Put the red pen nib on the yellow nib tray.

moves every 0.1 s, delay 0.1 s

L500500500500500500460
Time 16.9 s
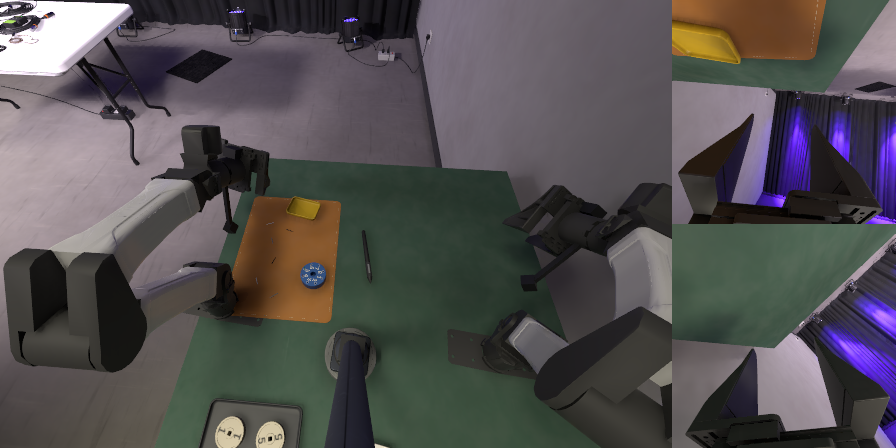C556 R599626331488561578415452525075 L447630371529555578406501534075

L506497497499501500460
L515493492498502501460
L530489482496503502465
L545487470493505504500
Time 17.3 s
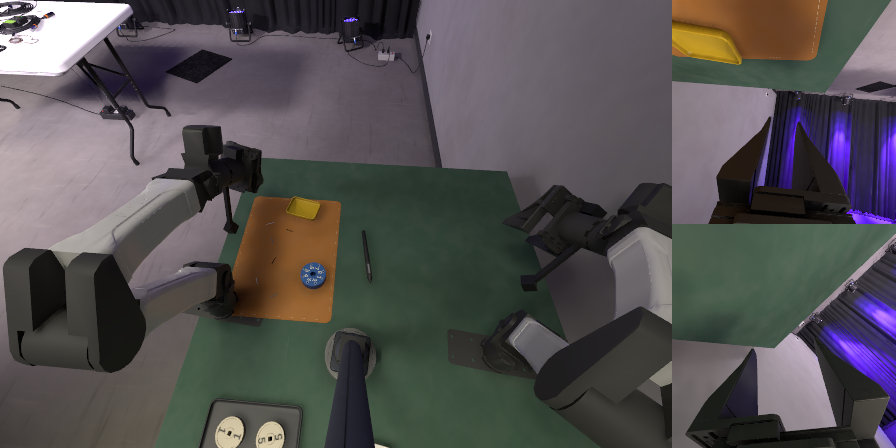C556 R599626331488561578415452524075 L450630370530556577407500537016

L552484460490505505500
L552486453488503507500
L546491445485501509500
L538496439483499510500
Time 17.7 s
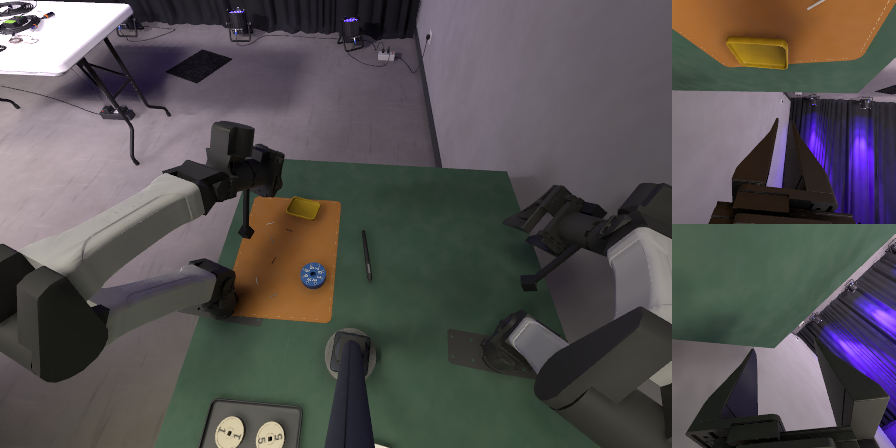C556 R599626331488561578415452524075 L468625360538562569412500548015

L531499434483498511500
L524500431483498512500
L518500429484498512500
L513500428485498512500
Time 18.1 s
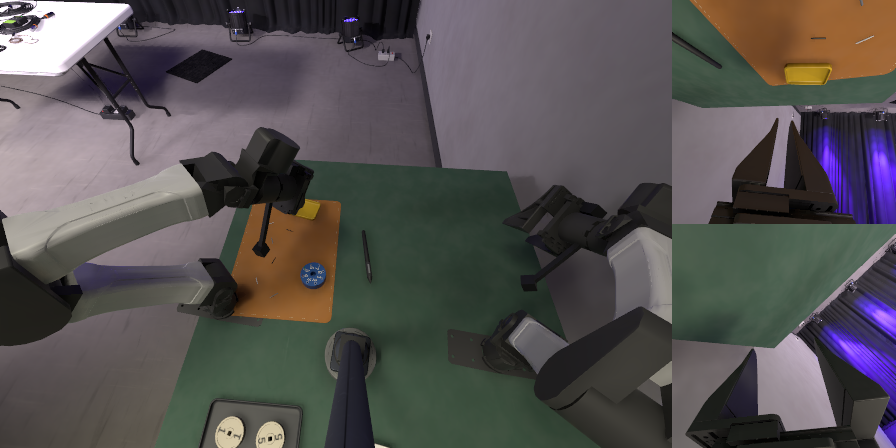C556 R599626331488561578415452524075 L479624344538571559416500554015

L508502426486498512500
L505505426487499512500
L497513429487498512500
L489524437488498513500
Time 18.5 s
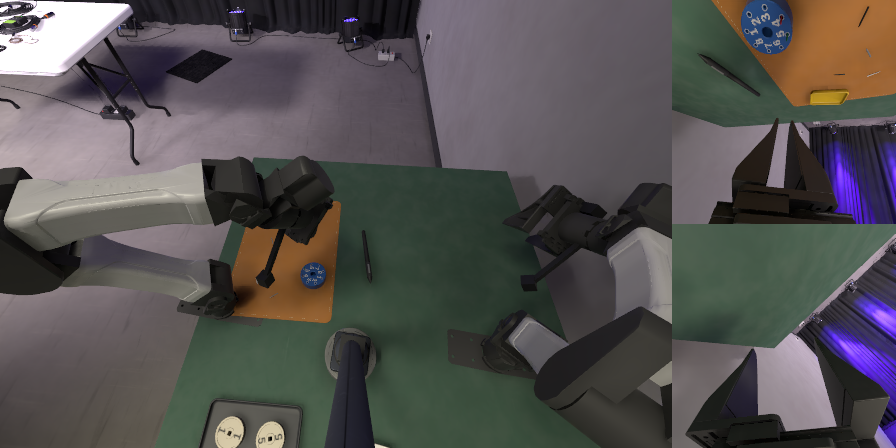C556 R599626331488561578415452524075 L485625324535581547420500560015

L488528452490497511500
L492527468493497507500
L495523482495496504500
L496519492
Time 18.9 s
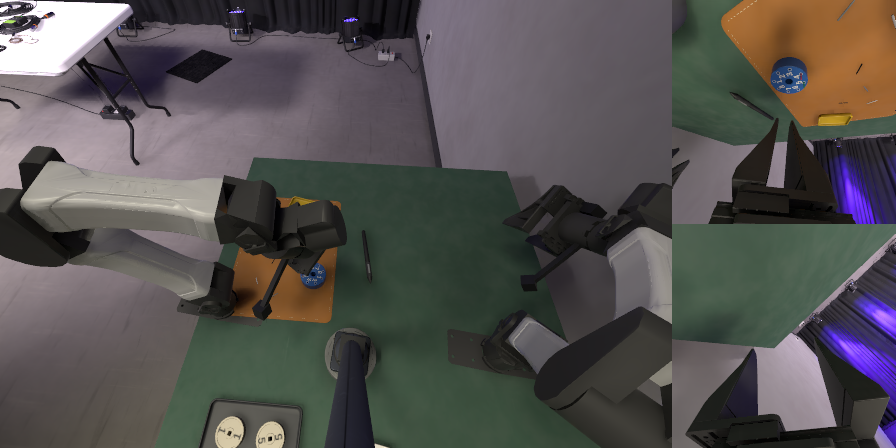C556 R599626331488561578415452524075 L484631309529588538421499562015

L498512497
hold
hold
L495510500499499498500
L488516501
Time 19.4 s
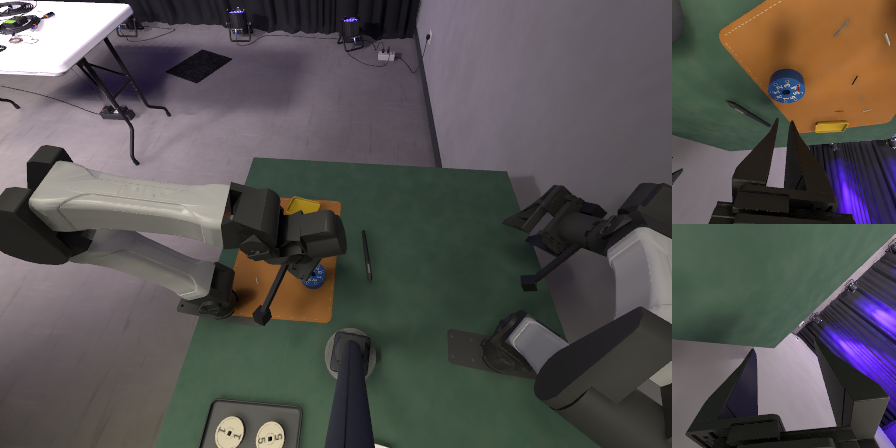C556 R599626331488561578415452524075 L484633309527589538420499560015

L482525502498498496500
L481530502497498495500
L487530502497497494500
L495526500497498495500
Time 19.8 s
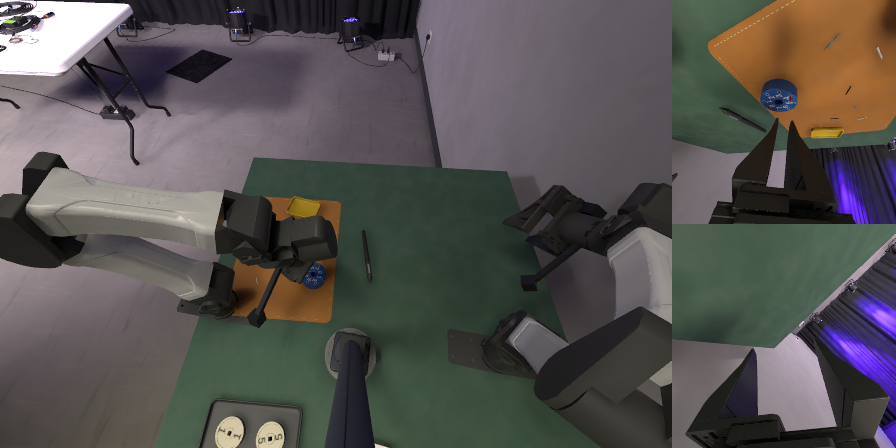C556 R599626331488561578415452524075 L479638309527589538419500559015

L501519499497499495500
L506511499
hold
hold
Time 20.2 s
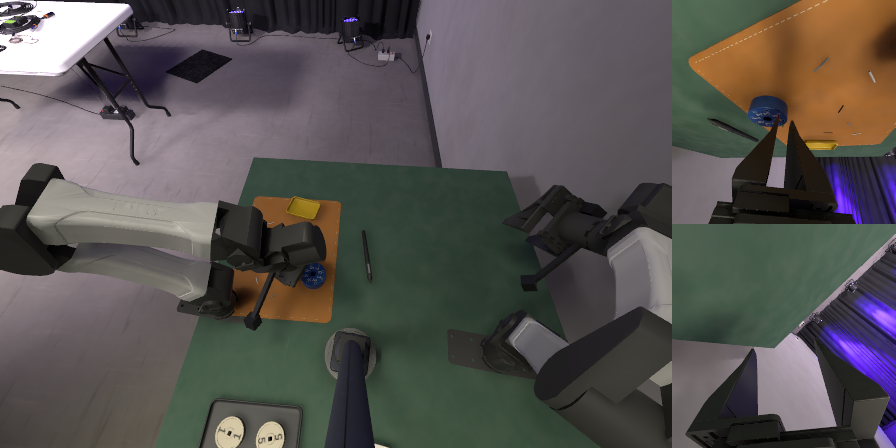C556 R599626331488561578415452524075 L476644309528589537418502557015

hold
hold
hold
hold
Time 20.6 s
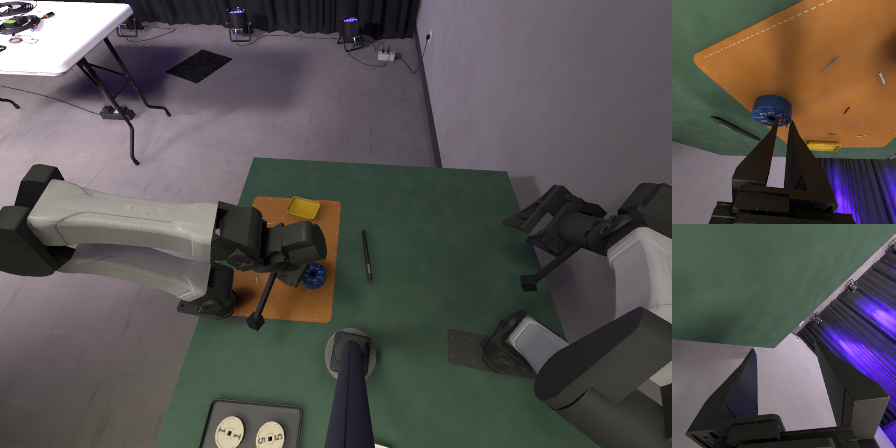C556 R599626331488561578415452524075 L478644309530588536418505557015

L502506502500500500500
L503509503500500501500
L504511504
L504512504
L503511503
L502509502
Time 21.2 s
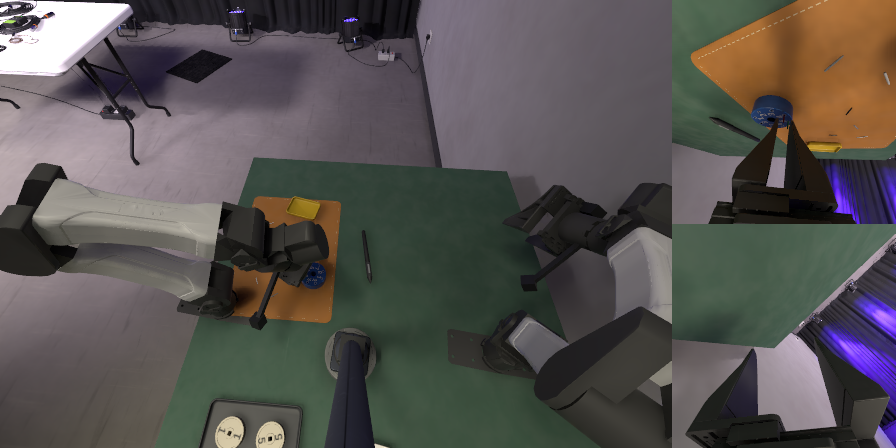C556 R599626331488561578415452524075 L479646310529589536417504556015

hold
L501506501499501500500
hold
L500505500499501500490
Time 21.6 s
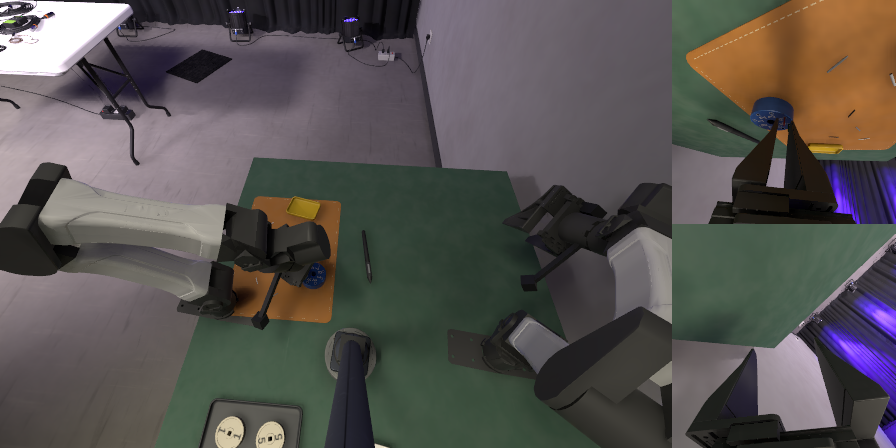C556 R599626331488561578415452524075 L479647311529588537418504557015

hold
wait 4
L499503500
L500497500
L501490500499501499500
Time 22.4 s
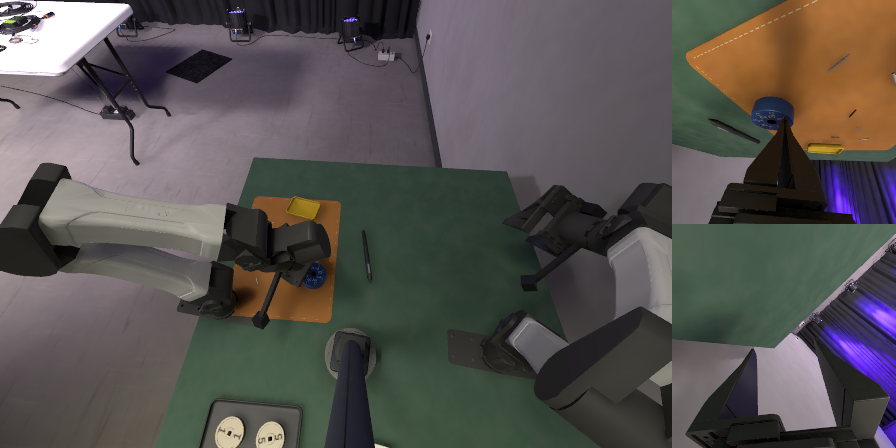C556 R599626331488561578415452524075 L479647311530588536418504557001

L501485500
L501481500
L501476500
L500474500500500499500
L499477500
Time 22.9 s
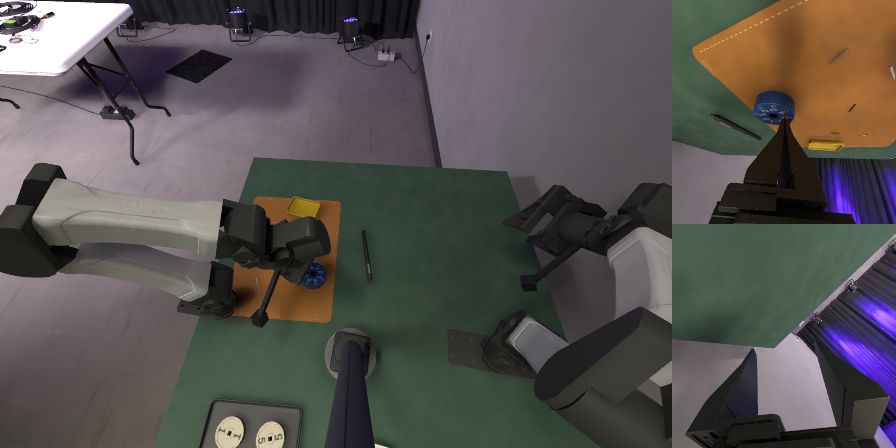C556 R599626331488561578415452524075 L480643311531588536418505557001

L497481500
hold
hold
hold
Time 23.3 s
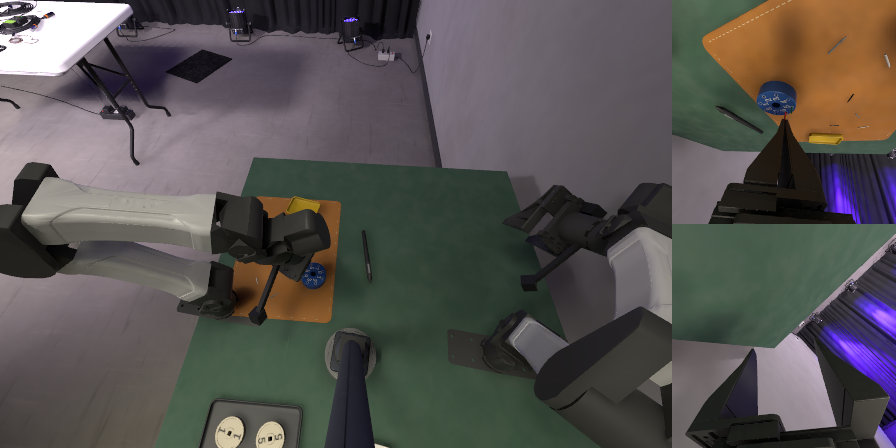C556 R599626331488561578415452524075 L480639311530588536418505557001

hold
hold
hold
L502493500
L503492502
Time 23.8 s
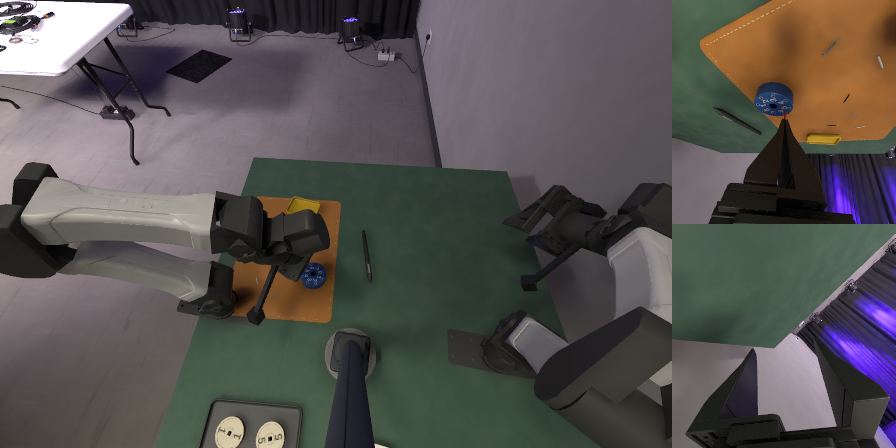C556 R599626331488561578415452524075 L479639311529589536418504557001

L510490513500500498500
L516487527499500497500
L518485548498500498500
L518485566497502500500
L514486579496504500500
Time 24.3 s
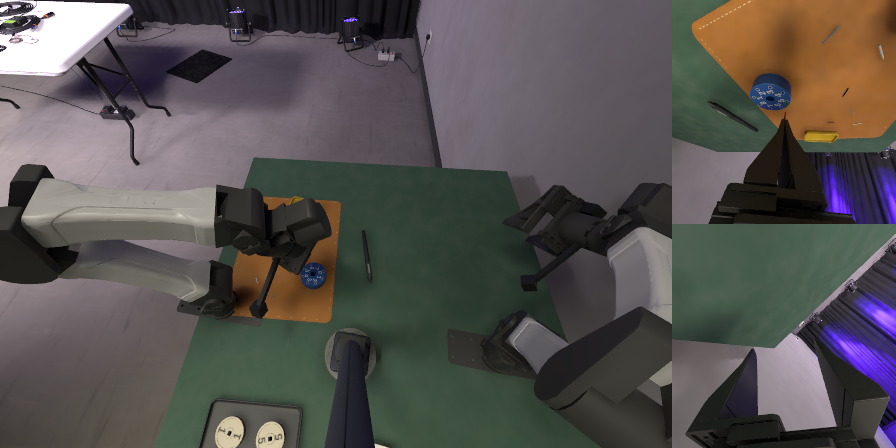C556 R599626331488561578415452524075 L479638315527589536416504553001

L508489586496507500500
L501494588495509500500
L496499587495510501500
L493504580496510501500
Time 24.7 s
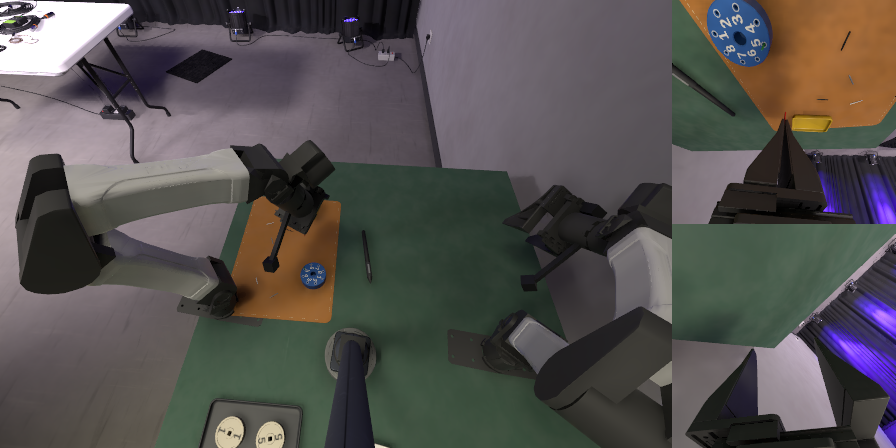C556 R599626331488561578415452524075 L480636337522592533412504548001

L493509571497510501500
L494511555498509500500
L496512539499508500500
L497513521498506500500
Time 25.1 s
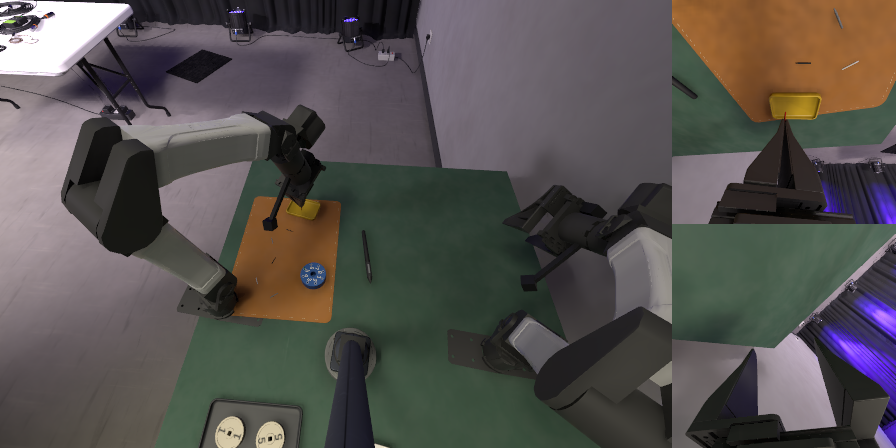C556 R599626331488561578415452524075 L476639357520594527414504550001

L498512509498505500500
L500509504
hold
hold
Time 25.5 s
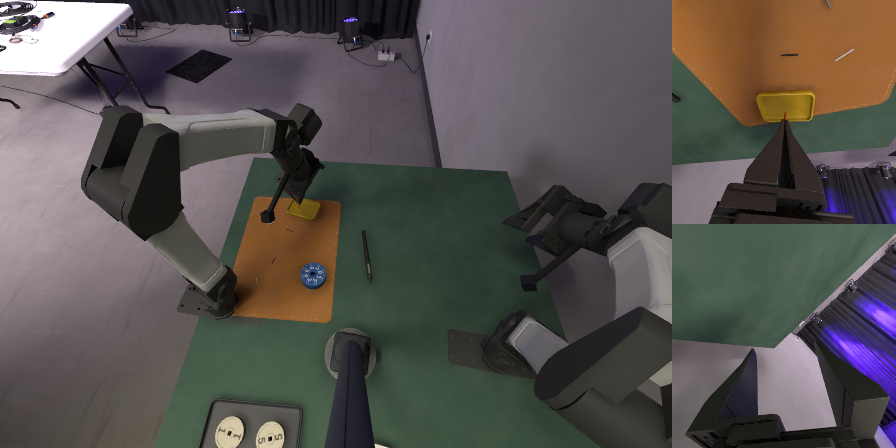C556 R599626331488561578415452524075 L475642360520595524416504554001

hold
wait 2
L501506506
L503508510501501499500
L502515509500500500500
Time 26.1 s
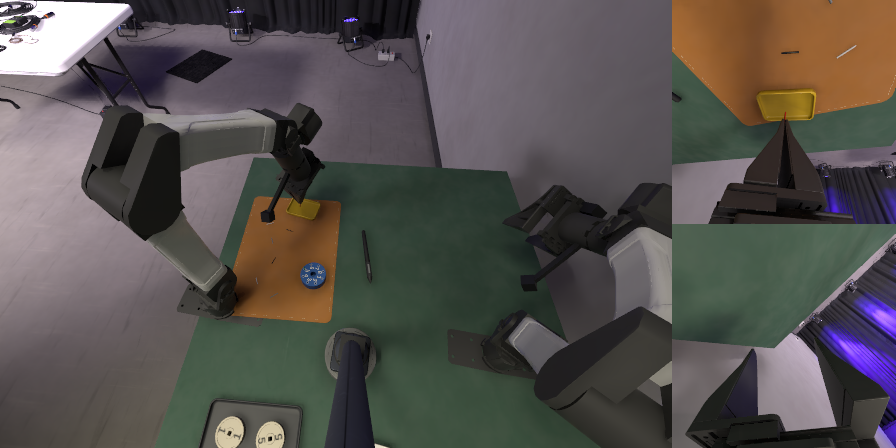C556 R599626331488561578415452524075 L475642361520595524416504554001

L501520507499500500500
L500520506
L499519504
L498518502
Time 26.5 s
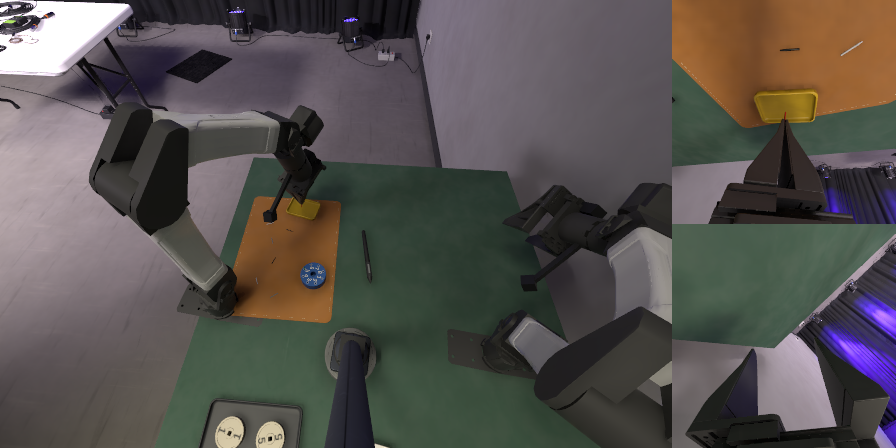C556 R599626331488561578415452524075 L476645362520595524416504554001

L498515501499501500500
L499513502
L499512501
hold
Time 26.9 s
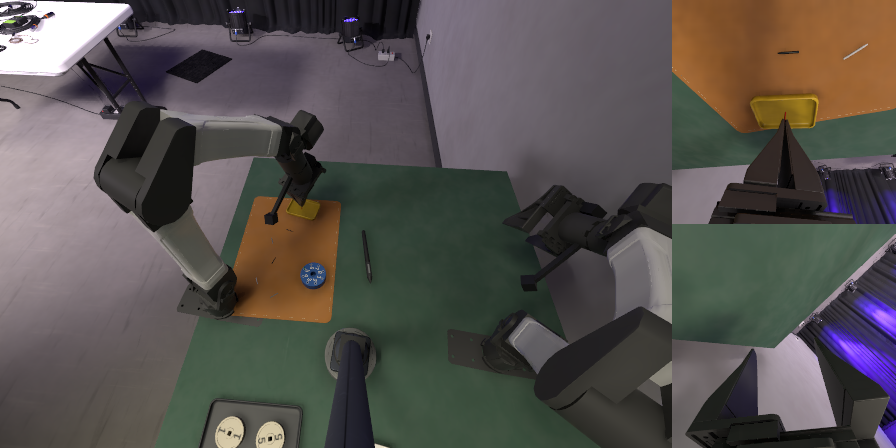C556 R599626331488561578415452524075 L475648363520595524416504554001

hold
hold
hold
L498508499
L497509499498500500521
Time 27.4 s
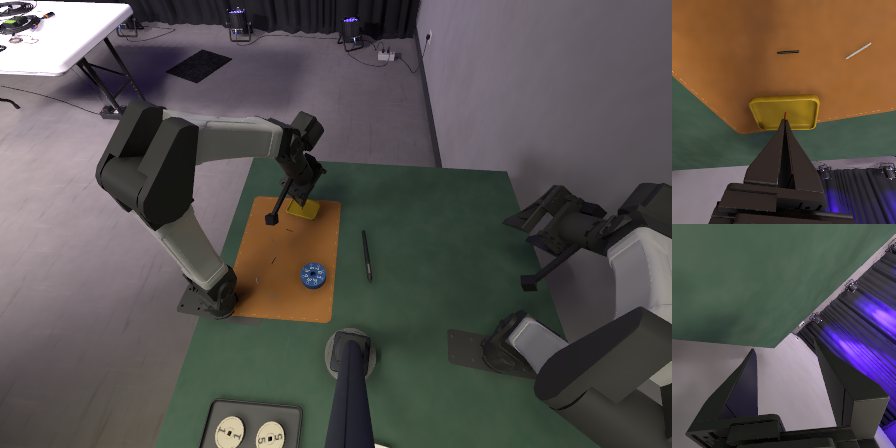C556 R599626331488561578415452524075 L476649363520595524416504554001

L497509498
hold
hold
L498505499499501500500
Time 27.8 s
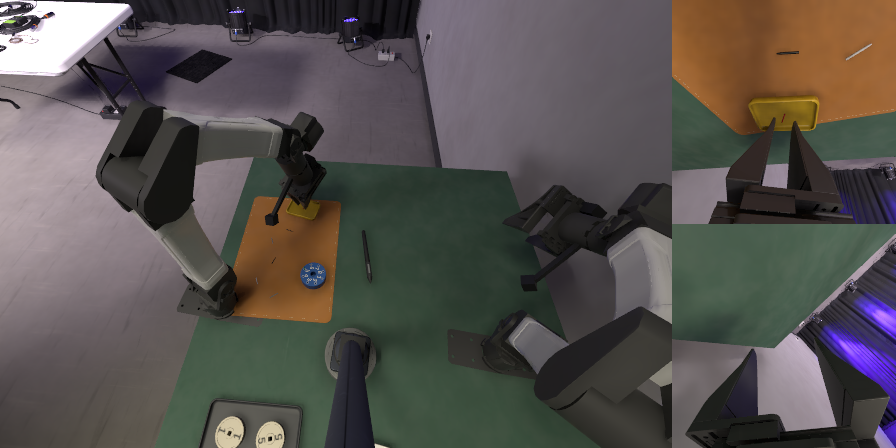C556 R599626331488561578415452524075 L475649363520595524416504554022

L498490500501501499500
L497473499503501497500
L490459489504501497500
L483446478505501496500
